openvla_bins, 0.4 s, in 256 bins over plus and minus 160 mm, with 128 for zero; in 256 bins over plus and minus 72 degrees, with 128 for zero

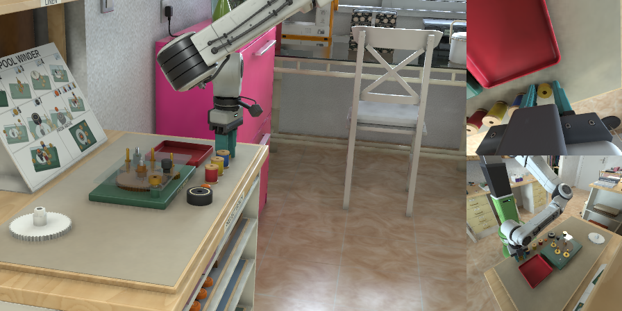R -19 -2 1672, -3 95 31, 44 -27 86, 35. Base. Camera 554, 3 -95 -32

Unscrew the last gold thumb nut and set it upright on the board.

130 93 116 128 128 128 95 128 128 128
